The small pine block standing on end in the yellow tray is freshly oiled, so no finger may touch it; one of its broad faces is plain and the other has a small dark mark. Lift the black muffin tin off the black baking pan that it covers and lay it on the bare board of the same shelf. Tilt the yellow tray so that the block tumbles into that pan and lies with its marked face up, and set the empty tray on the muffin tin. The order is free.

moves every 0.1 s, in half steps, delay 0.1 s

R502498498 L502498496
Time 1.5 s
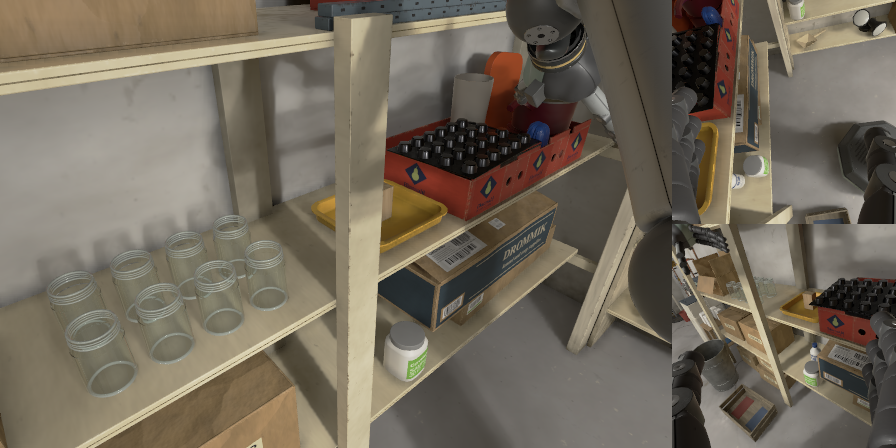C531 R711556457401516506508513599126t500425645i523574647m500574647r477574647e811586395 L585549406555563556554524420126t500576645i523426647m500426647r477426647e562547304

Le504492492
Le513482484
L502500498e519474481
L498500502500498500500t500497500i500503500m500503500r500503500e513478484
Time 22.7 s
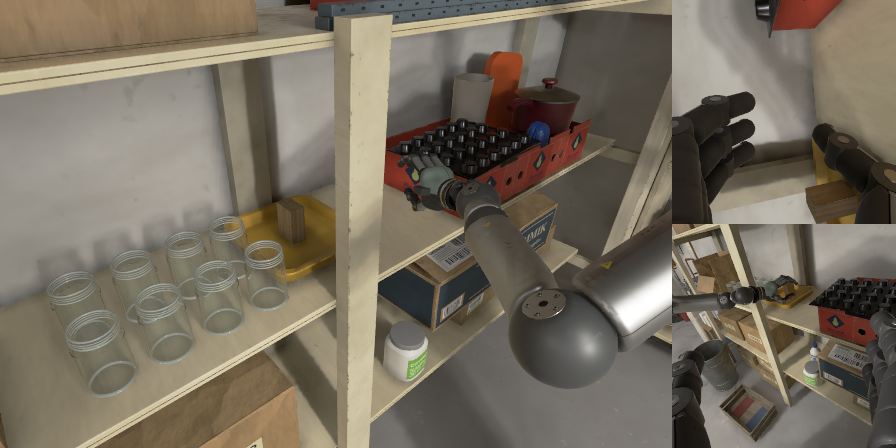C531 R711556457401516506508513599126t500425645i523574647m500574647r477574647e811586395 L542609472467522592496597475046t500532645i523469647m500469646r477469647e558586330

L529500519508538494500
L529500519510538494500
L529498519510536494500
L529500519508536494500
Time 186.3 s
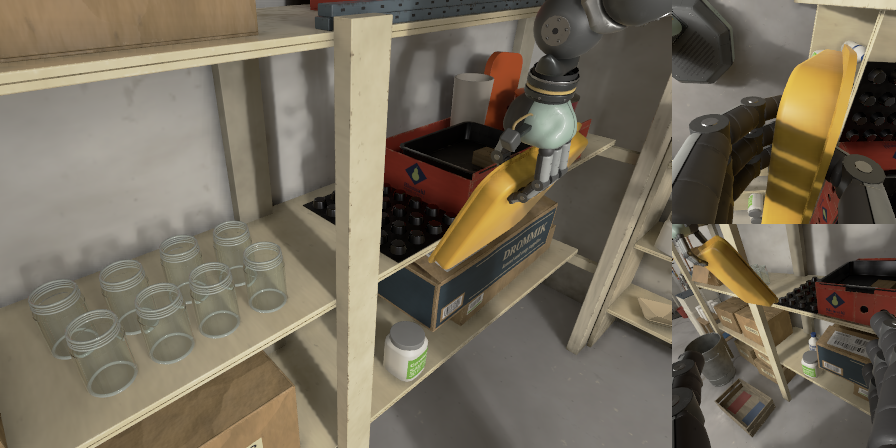C531 R711579457401516506508513599126t500425645i523574647m500574647r477574647e811609395 L568576397501599517435488575000t500510644i523495645m500494646r477492646e641495403

L496500498502500500500
hold
hold
hold
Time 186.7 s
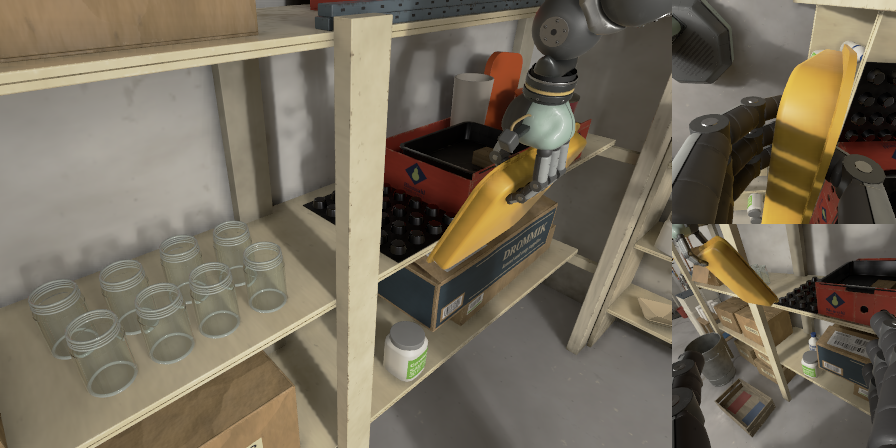C531 R711579457401516506508513599126t500425645i523574647m500574647r477574647e811609395 L568576397501599517435488575000t500510644i523495645m500494646r477492646e641495403

L494502506504500500500
L487508520506500502500
L479514541510498506500
L470520559514496510500
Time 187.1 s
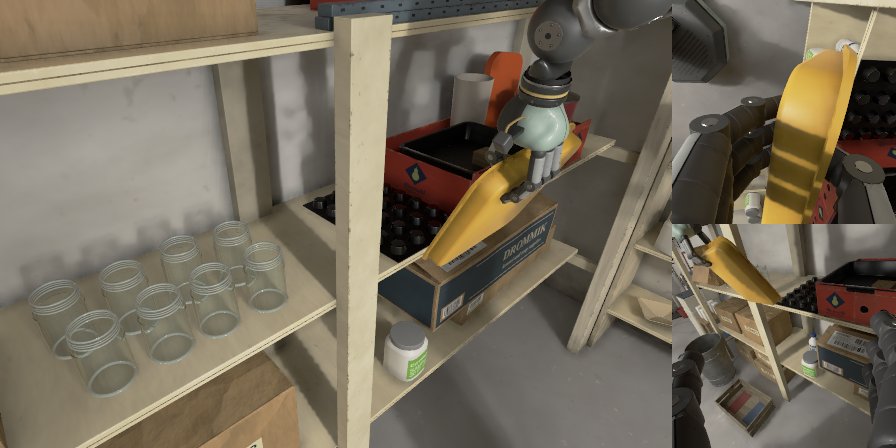C531 R711579457401516506508513599126t500425645i523574647m500574647r477574647e811609395 L566577401499598520435485574000t500510644i523495645m500494646r477492646e640495403

L466524569518496513500i500519489r500517491
L463528575520496515500e491514522
L461528577518496515500e493518524
L461526575518496515500e493522530
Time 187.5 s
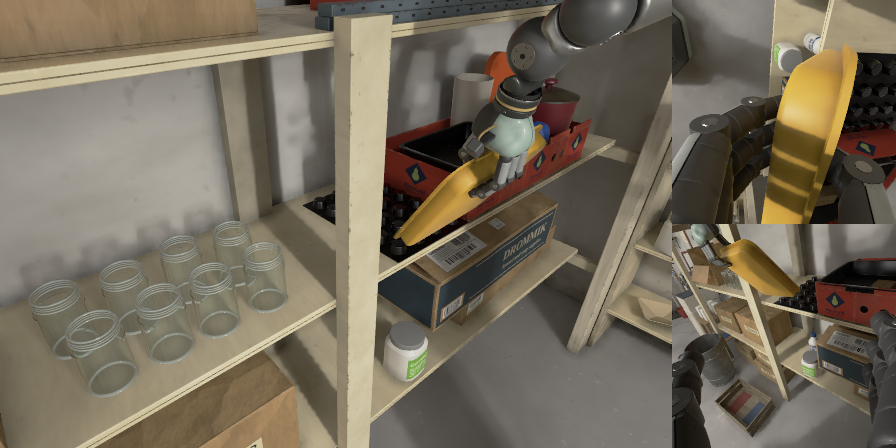C531 R711579457401516506508513599126t500425645i523574647m500574647r477574647e811609395 L558583417490595531435470570000t500510644i523495645m500494646r477492646e637498408

L463526577517494517500e495524534
L463526575517494517500e497526536
L463528577517494517500e497532538
L461528577515494519500e499536538
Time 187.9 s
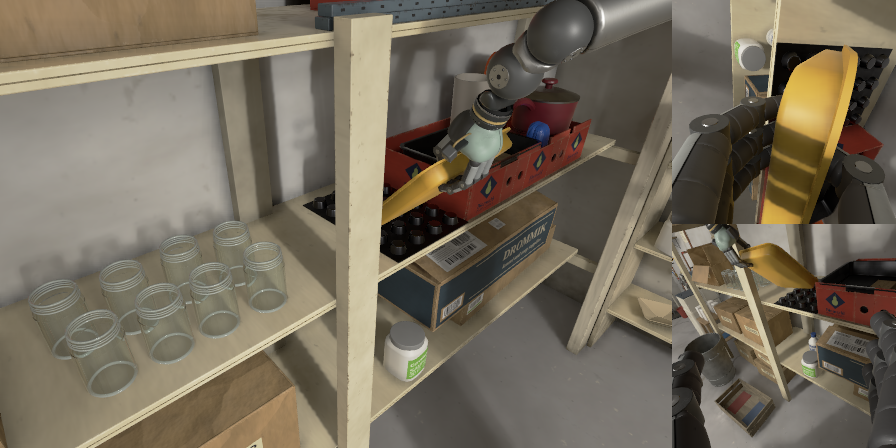C531 R711579457401516506508513599126t500425645i523574647m500574647r477574647e811609395 L550589434478589540437456564000t500510644i523495645m500494646r477492646e636503415

L463530575515494519500e503538538
L468532567517496519500e503538538
L476538545521496519500e499536534
L487544526525498519500e495534532
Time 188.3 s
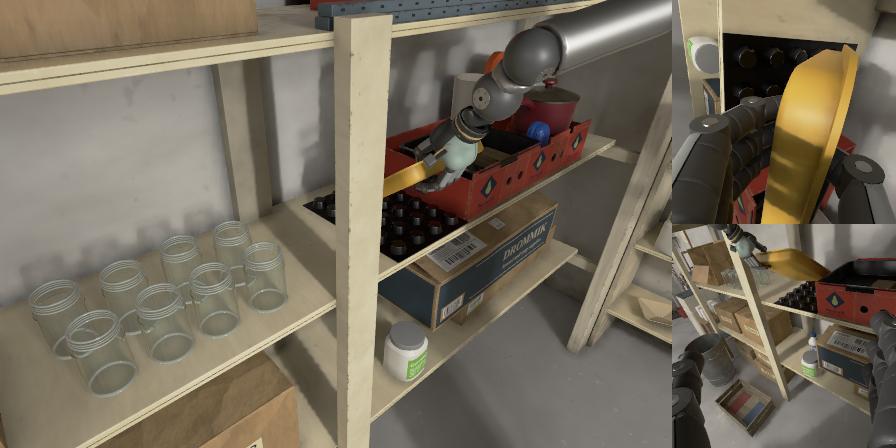C531 R711579457401516506508513599126t500425645i523574647m500574647r477574647e811609395 L542596450465580549442441556000t500510644i523495645m500494646r477492646e635511423

L498554504529500521500e481532527
L504560490531500521500
L507562482531502519500t500477488i500518490m500514493
L507560484531502519500
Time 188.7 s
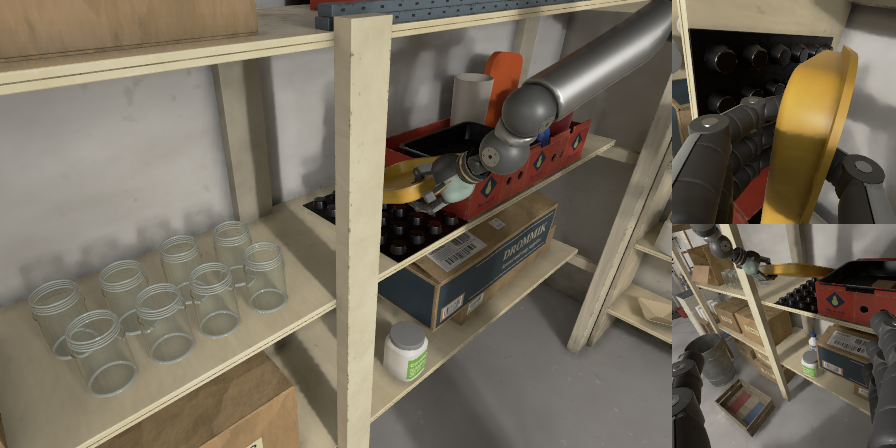C531 R711579457401516506508513599126t500425645i523574647m500574647r477574647e811609395 L542608452455563563452423542000t500510644i523495645m500494646r477492646e631517429

L506560486529500519500
L506558488523498519500
L506556492515496517500e425558515
L506556496509494516500e458544513
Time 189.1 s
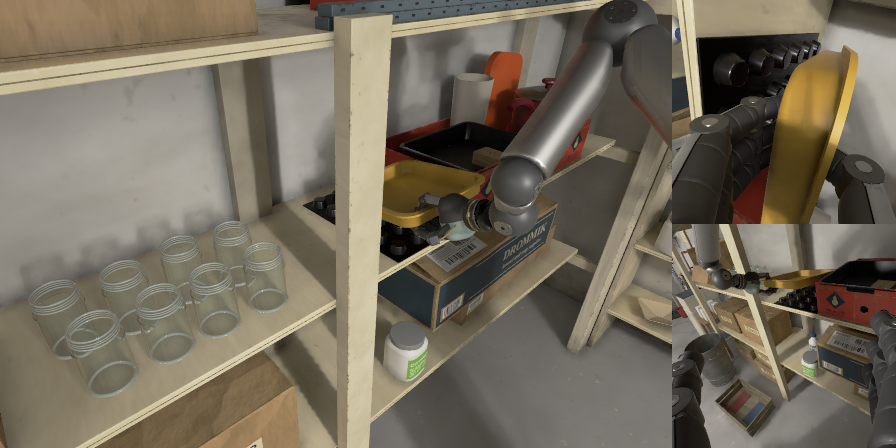C531 R711579457401516506508513599126t500425645i523574647m500574647r477574647e811609395 L543622450447544573463411527000t500510644i523495645m500494646r477492646e610527432

L508554498506492514500e443502480
L512548500504494514500e400474442
L510538500502496512500e394484436
L506534496500498508500
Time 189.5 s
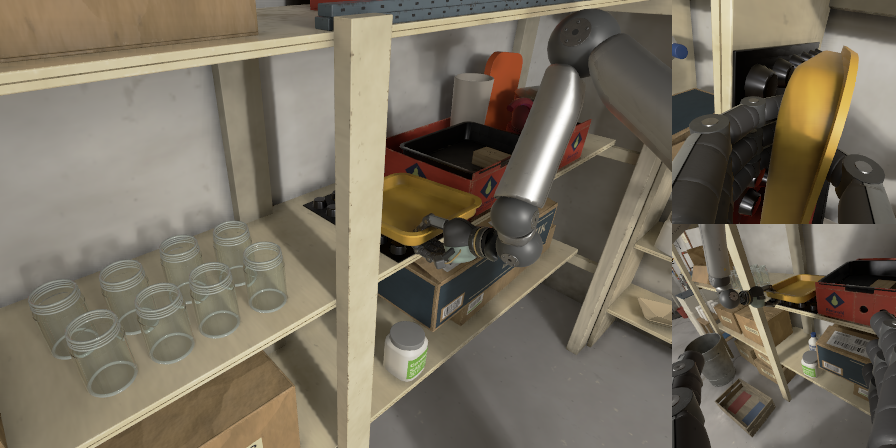C531 R711579457401516506508513599126t500425645i523574647m500574647r477574647e811609395 L545634450439536571472407523000t500510644i523496645m500494646r477492646e595530428

L502526496500498504500
L504518496498500502500r500518490
L504512496
L502506496498500502500
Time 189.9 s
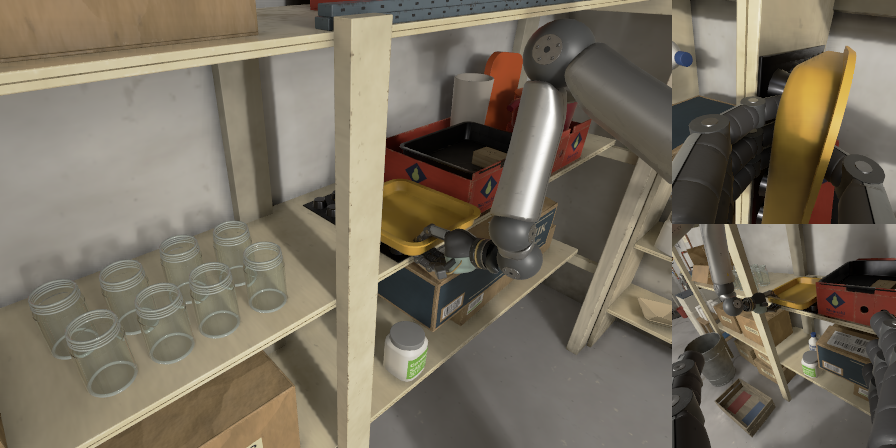C531 R711579457401516506508513599126t500425645i523574647m500574647r477574647e811609395 L546639450438535570475406524000t500510644i523495646m500494646r477493646e585533423

hold
hold
L500500494
hold
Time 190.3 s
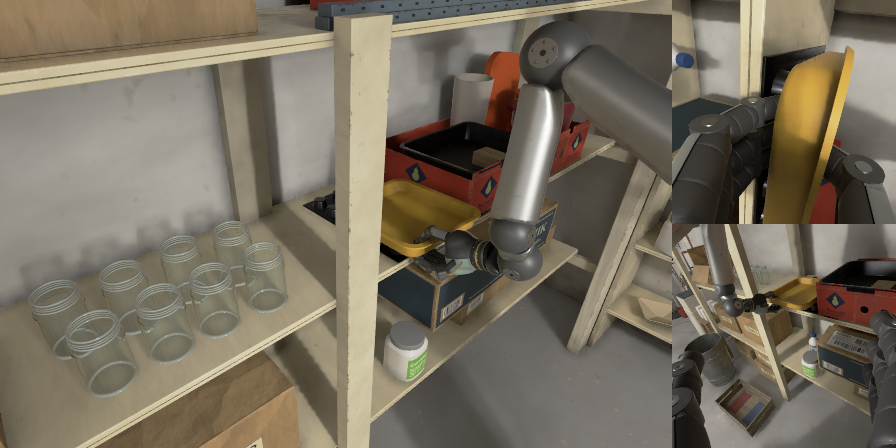C531 R711579457401516506508513599126t500425645i523574647m500574647r477574647e811609395 L546640450437535569475406525000t500510644i523495646m500494646r477493646e583534422

Lt500482491i500514492m500511495r500513493
Lt500494498i500505498m500504499r500504498
Lt500501500i500499500m500499500r500499500
hold
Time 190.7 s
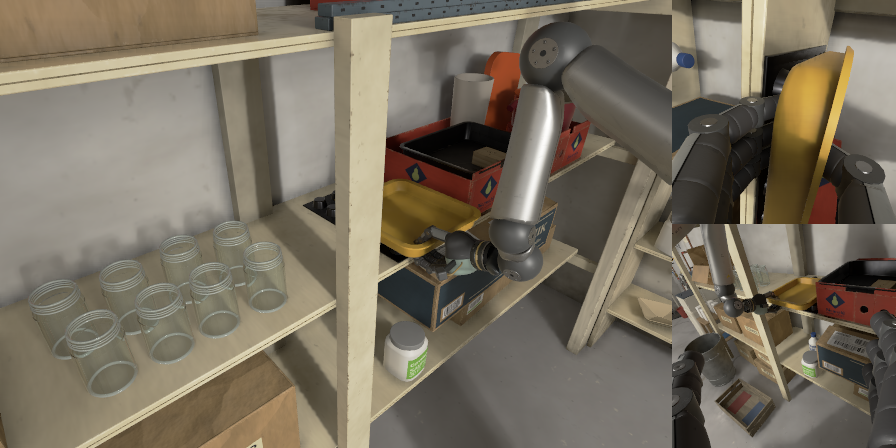C531 R711579457401516506508513599126t500425645i523574647m500574647r477574647e811609395 L546640450437535569475406525000t500511645i523494646m500493647r477492646e583534423

Lt500501500
Li500500499m500500499r500500499
Lt500503499i500498499m500498499r500498499
Lt500508500i500491500m500491500r500493500
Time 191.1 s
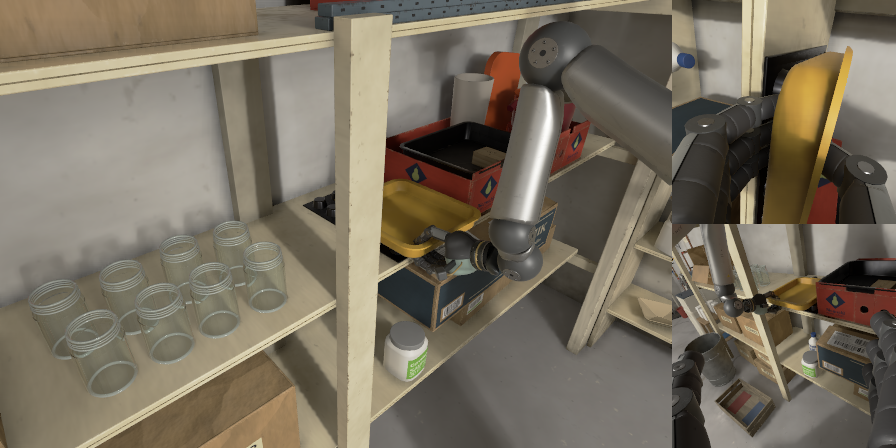C531 R711579457401516506508513599126t500425645i523574647m500574647r477574647e811609395 L546640450437535569475406525003t500512645i523492646m500491646r477490646e583534423

Lt500512500i500486500m500486500r500488500
Lt500509500i500489500m500489500r500489500
Lt500505500i500494500m500495500r500494500
hold
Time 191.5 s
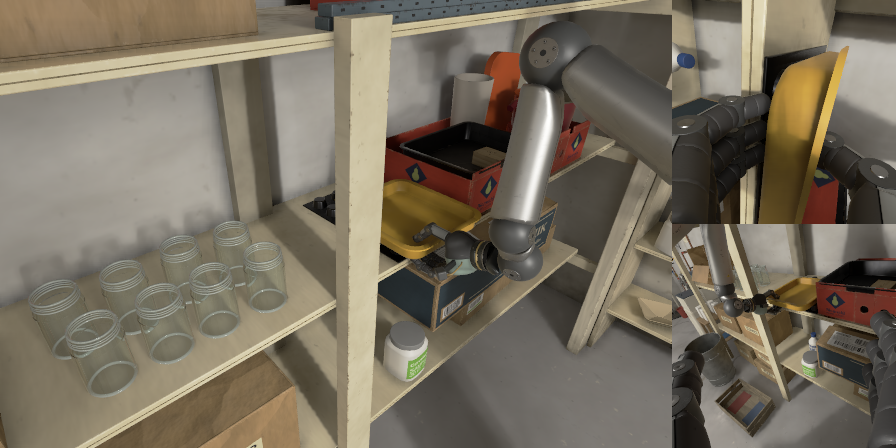C531 R711579457401516506508513599126t500425645i523574647m500574647r477574647e811609395 L546640450437535569475406525025t500522644i523480646m500479646r477479646e583534423

L500498496500502500500t500503500i500497500m500498500r500498500
L500496494496502498500
L504494494490504494500m500498500
L504492490484508487500
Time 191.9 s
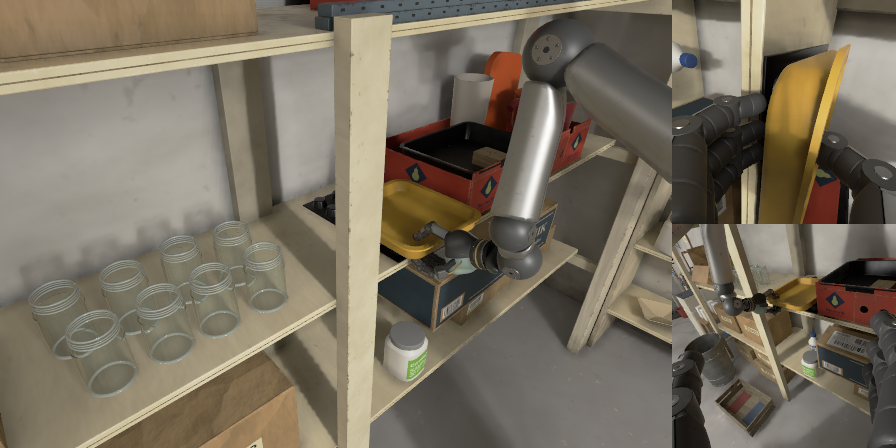C531 R711579457401516506508513599126t500425645i523574647m500574647r477574647e811609395 L546640450438538569474407527029t500524644i523477646m500478646r477477646e584533423

L506492486477510485500e461428409
L511490484475510481500e475418405
L513486482475508479500e520426445
L516482487473506481500t500498500m500501500e568432490
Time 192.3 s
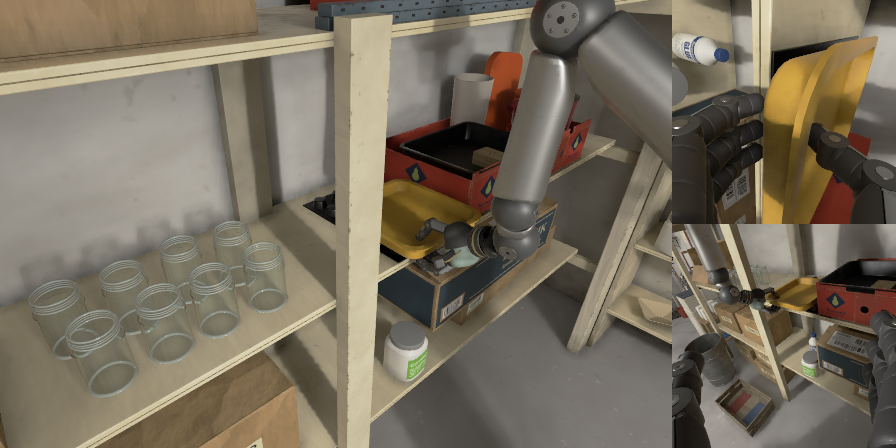C531 R711579456401516506508513599126t500425645i523574647m500574647r477574647e811609395 L548639448449556565465417544031t500525644i523477646m500477646r477477646e578519407

L524480493475502483500t500500501e595442519
L530480503482500487500t500499500e607462538
L534480513488498492500t500494498i500503499m500503499r500503499e608480548
L533484519492496496500t500489496i500506499m500506498r500505499e608492550
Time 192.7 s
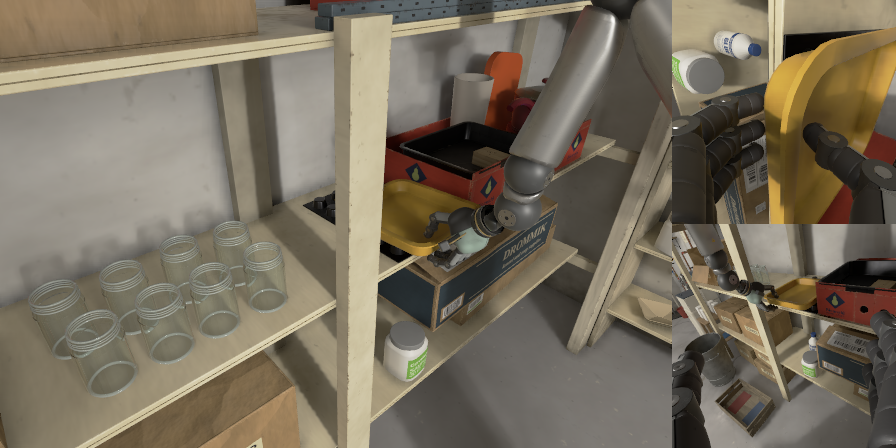C531 R711579457401516506508513599126t500425645i523574647m500574647r477574647e811609395 L553635448457571556457429556030t500524645i523476646m500477647r477477646e595507408

L529486521496496498500t500489496r500505499e602502546
L519490523498496498500t500504502i500500501m500499501r500499501e583510537
L505492524498494498500i500497502e563512530
L489496524m500496502e547518530
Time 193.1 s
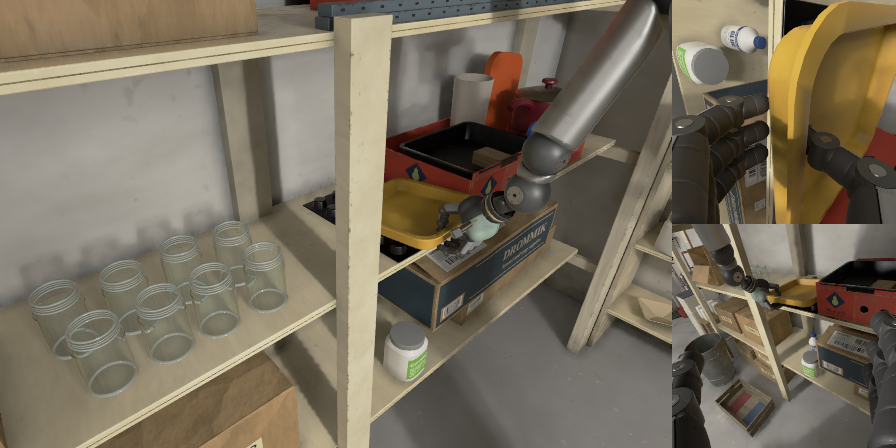C531 R711579457401516506508513599126t500425645i523574647m500574647r477574647e811609395 L558633453456573553454432557021t500518643i523479646m500480646r477480646e616506417

L479498525500496500500e539528533
L473500529m500499500e531532533
L469498535i500501499m500501499e523534533
L467500537r500501500e517536531
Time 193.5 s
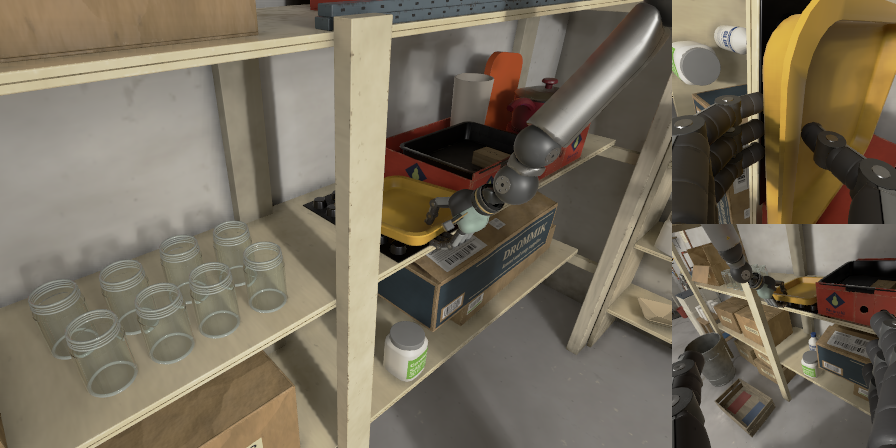C531 R711579457401516506508513599126t500425645i523574647m500574647r477574647e811609395 L554632459455573551453432556029t500523645i523477647m500477647r477477647e624511423

L467498535e503528522
L467498533
L469498533
L475498525
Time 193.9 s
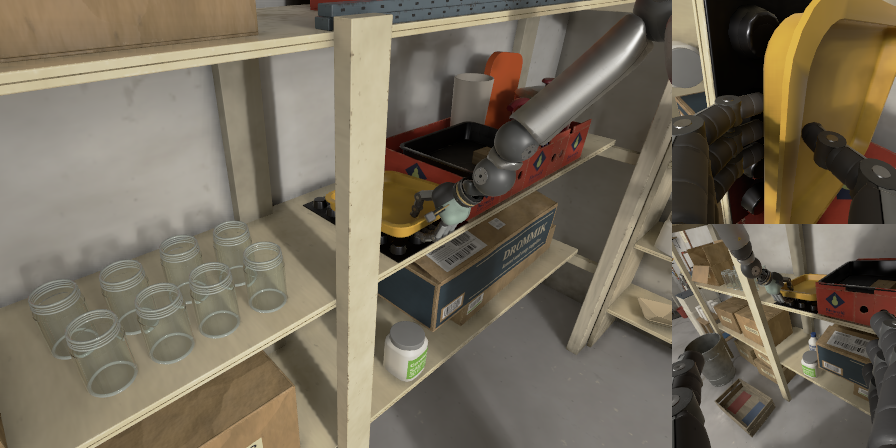C531 R711579457401516506508513599126t500425645i523574647m500574647r477574647e811609395 L546632468455573551453432556028t500523645i523478647m500478646r477478647e625517428

L483498517
hold
L498498500
hold
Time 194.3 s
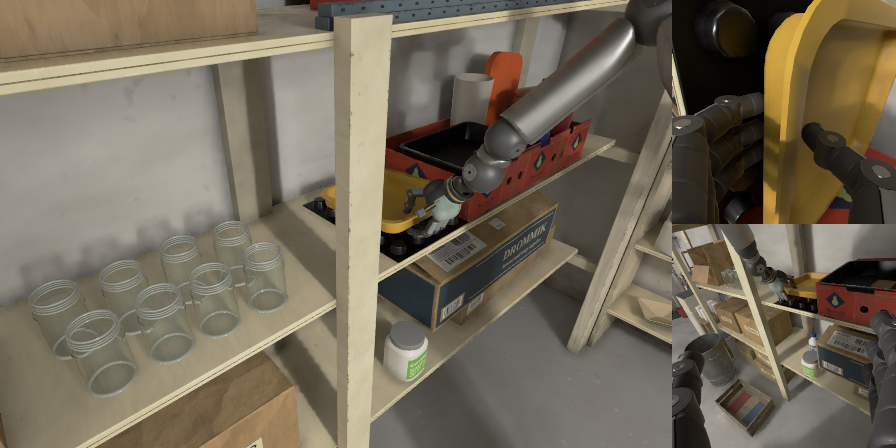C531 R711579457401516506508513599126t500425645i523574647m500574647r477574647e811609395 L543633471455573551453432556028t500523645i523478647m500478646r477478647e623519429

hold
L506494488t500502500i500498500m500499500r500499500
L515488478500500498500t500505500i500495500m500495500r500495500
L527478465498500498500t500506500i500494500m500494500r500494500
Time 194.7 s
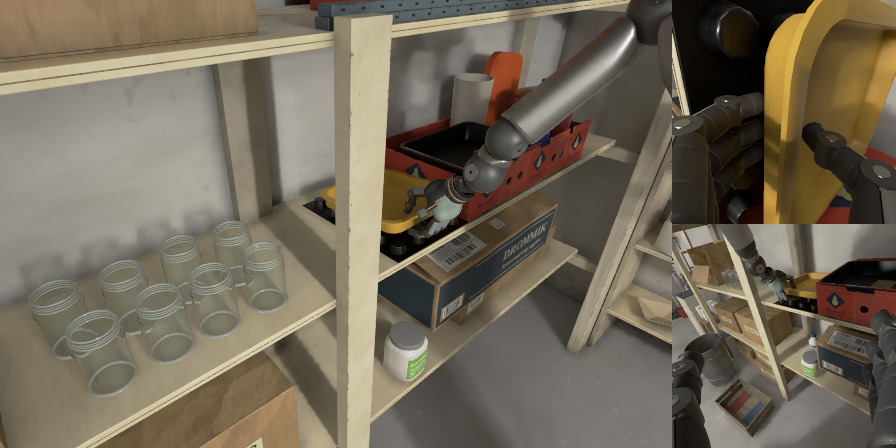C531 R711579457401516506508513599126t500425645i523574647m500574647r477574647e811609395 L544632470455573551453432556030t500524645i523477647m500477646r477477647e623518429

L538468451494502496500t500501500i500499500m500499500r500499500
L544458437490504494500t500503500i500498500m500498500r500498500e528448457
L546450432488504490500t500505500i500496500m500496500r500495500
L542446429486504488500t500509500i500491500m500492500r500492500
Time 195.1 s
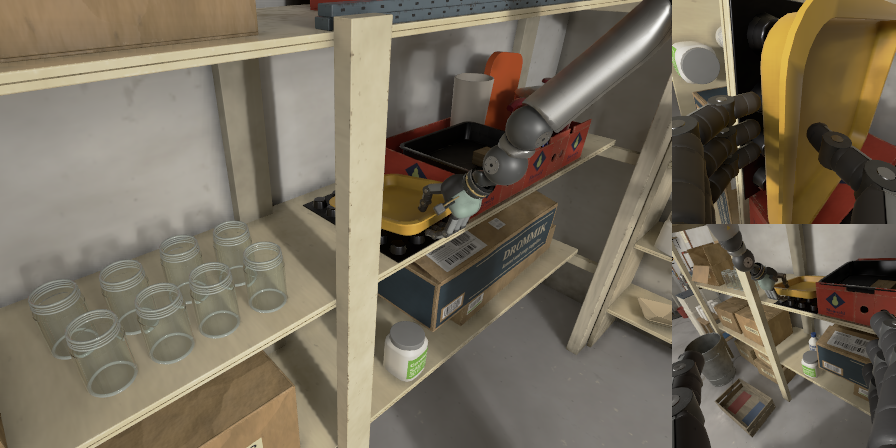C531 R711579457401516506508513599126t500425645i523574647m500574647r477574647e811609395 L553625459459577548451437560038t500528645i523473647m500473647r477473647e628510423

L536450437486506490500t500510500i500490500m500490500r500490500
L526462453488506492500
L517476471492504494500i500496500
L506490486
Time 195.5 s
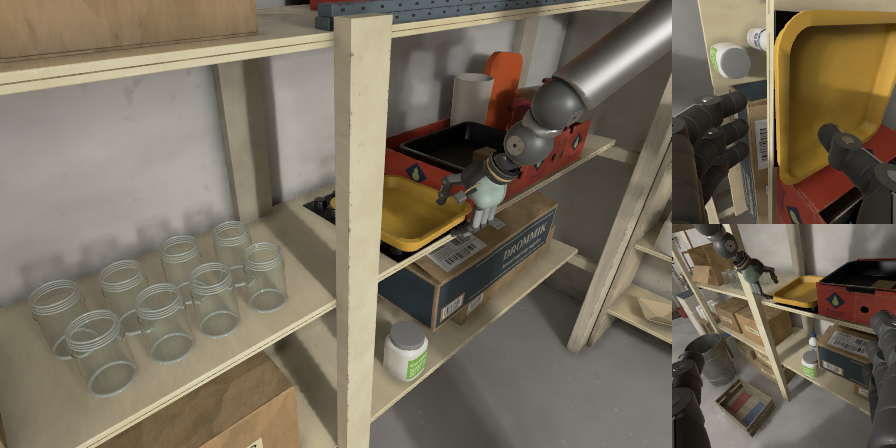C531 R711579456401516506508513599126t500425645i523574647m500574647r477574647e811609395 L560616447466584543449446567057t500538645i523463647m500463647r477463647e634499410

L500496496498500498500t500502500
hold
hold
L506512496500498500500t500500499
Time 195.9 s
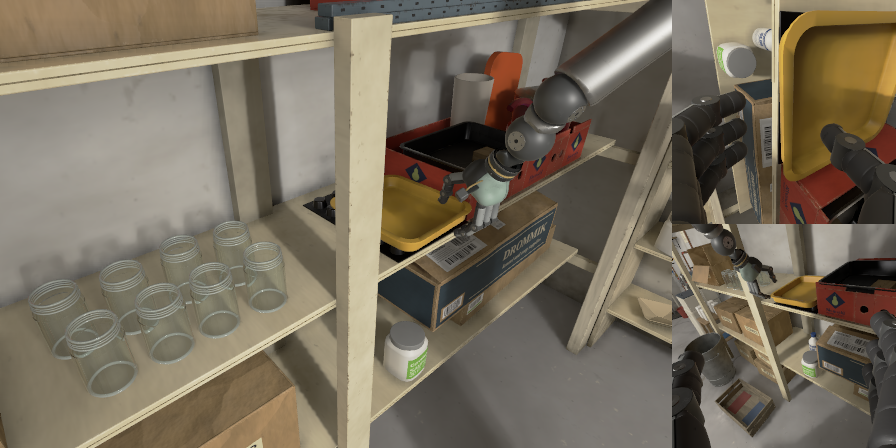C531 R711579457401516506508513599126t500425645i523574647m500574647r477574647e811609395 L561615447467585541448447567059t500539645i523462647m500462647r477462647e635498409

L514528496e503514518
L526546501500496500500e507524530
L532558503500494500500e512536544
L530564505500494500500t500500501e514544551
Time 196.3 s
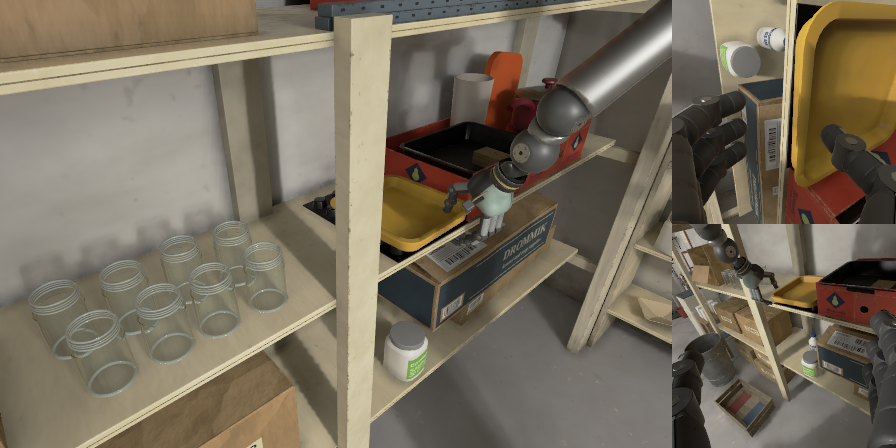C531 R711579457401516506508513599126t500425645i523574647m500574647r477574647e811609395 L565623447466585541447447566059t500539644i523462647m500462647r477462647e635501412

L520558507500494500500e508544546
L510550510e505542540
L500536512e509542538
L491520516e515540535
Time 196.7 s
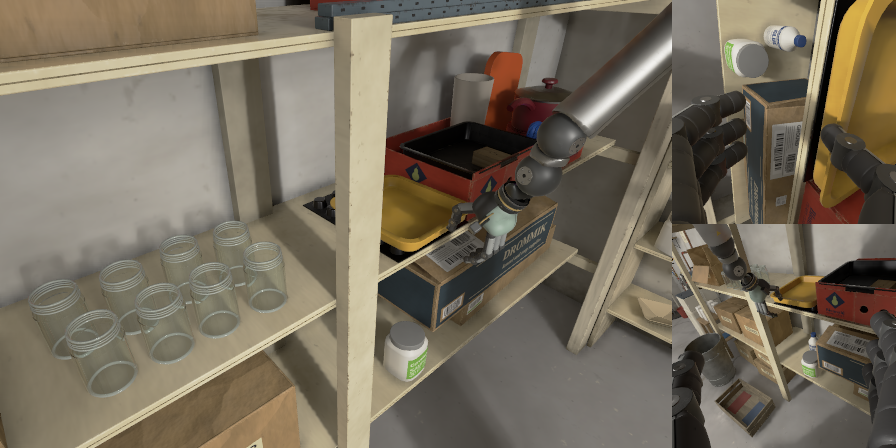C531 R711579457401516506508513599126t500425645i523574647m500574647r477574647e811609395 L568635449465585539445447565059t500539645i523462647m500462647r477462647e637510422

L483506519e507528524
L479500521
L477498523
L475500525
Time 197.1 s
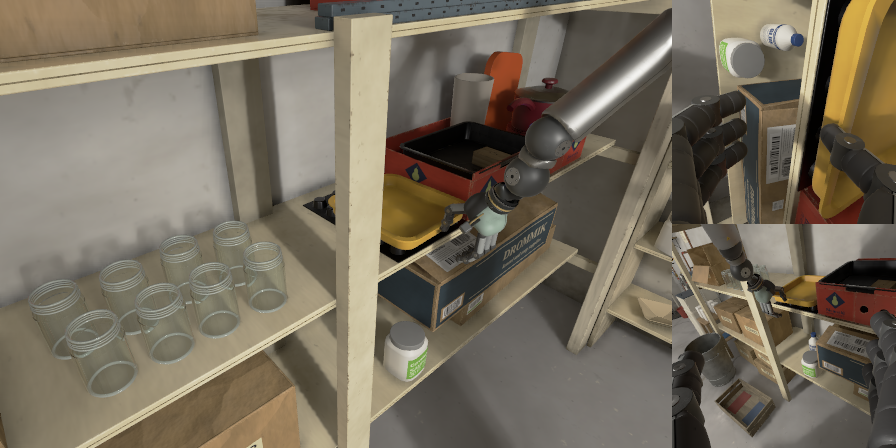C531 R711579457401516506508513599126t500425645i523574647m500574647r477574647e811609395 L565636454465585539445447565059t500539645i523462647m500462647r477462647e638515427

L475500527t500500499
L473498527
L475498525
L481498519t500501500
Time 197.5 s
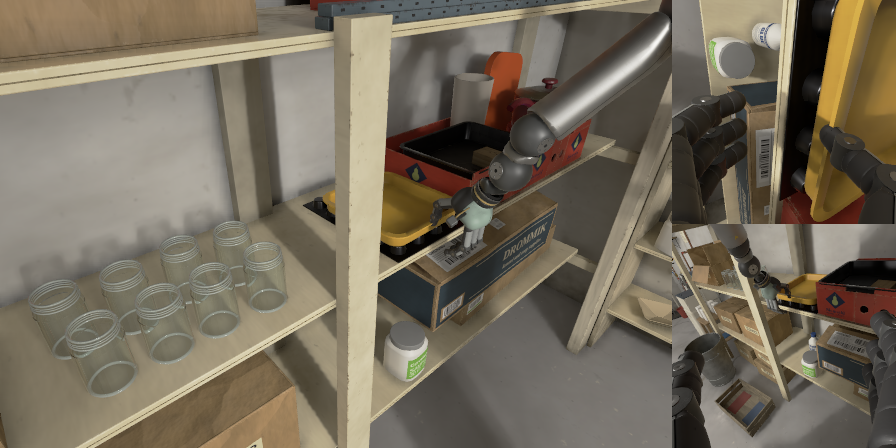C531 R711579457401516506508513599126t500425645i523574647m500574647r477574647e811609395 L559636460465585539445447565058t500538645i523462647m500462647r477462647e635517429

L488498514
hold
L498498500
hold
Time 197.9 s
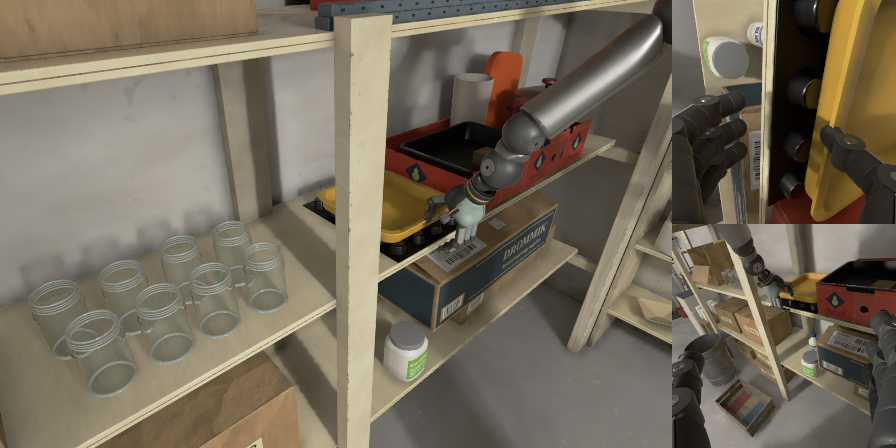C531 R711579457401516506508513599126t500425645i523574647m500574647r477574647e811609395 L557636463465585539445447565059t500539645i523462647m500462647r477462647e633518430

hold
L504498490
L511496482
L519488473
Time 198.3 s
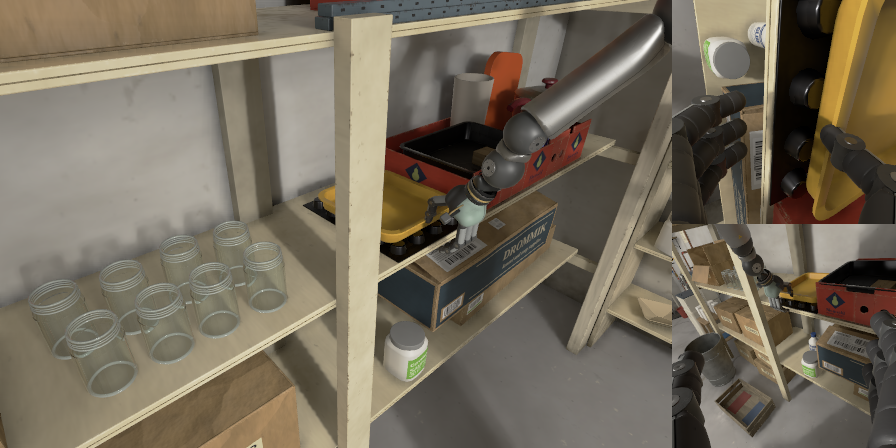C531 R711579457401516506508513599126t500425645i523574647m500574647r477574647e811609395 L558636462465585539445447565059t500539645i523462647m500462647r477462647e633518429

L523476465t500502500i500499500m500498500r500499500
L524456457t500506500i500495500m500495500r500495500e523460465
L522440455t500509500i500492500m500492500r500492500
L518434457t500509500i500491500m500491500r500491500
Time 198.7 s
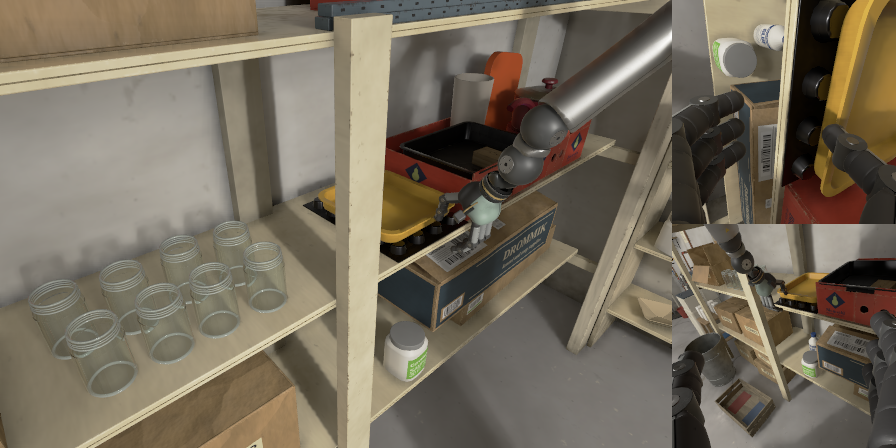C531 R711579457401516506508513599126t500425645i523574647m500574647r477574647e811609395 L563629455465585540445447564065t500542645i523460647m500459647r477460647e638513425

L511438462m500494500
L507452474
L505470484
L502486492
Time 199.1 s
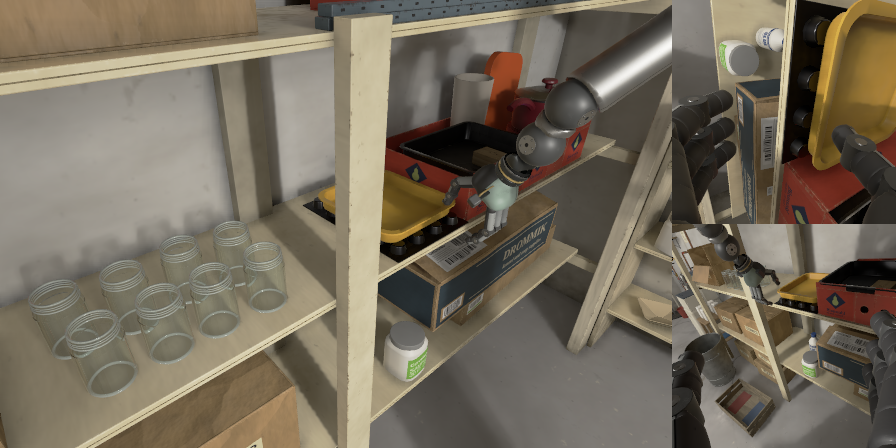C531 R711579457401516506508513599126t500425645i523574647m500574647r477574647e811609395 L566618448465585540445447564079t500549645i523452647m500453647r477453647e644504415

hold
hold
hold
hold
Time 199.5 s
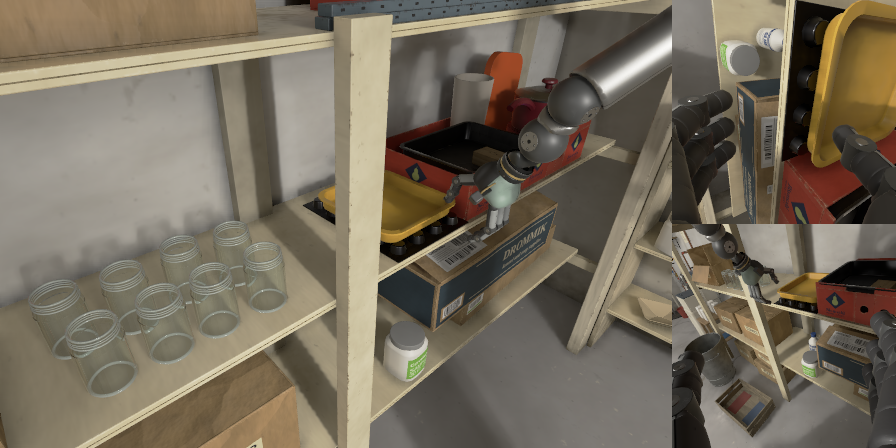C531 R711579457401516506508513599126t500425645i523574647m500574647r477574647e811609395 L566617447465585540445447564079t500549645i523452647m500453647r477452647e645503413

hold
hold
L498498498
hold
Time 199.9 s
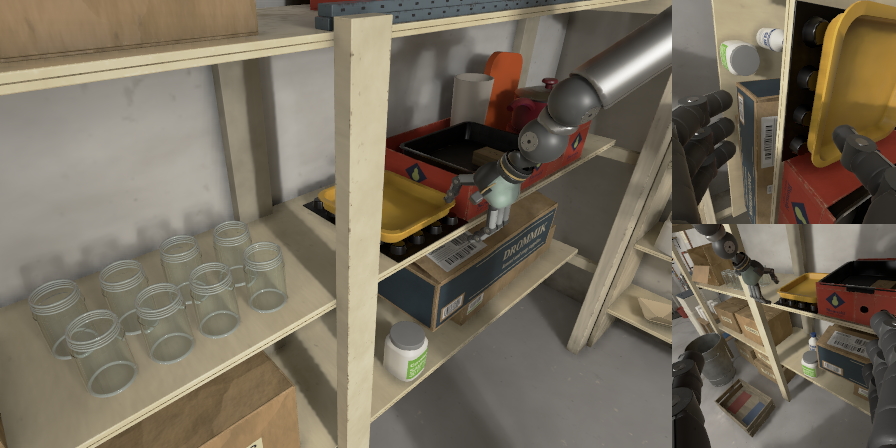C531 R711579457401516506508513599126t500425645i523574647m500574647r477574647e811609395 L566617447465585540445447564079t500549645i523452647m500453647r477452647e645503413

hold
hold
hold
hold
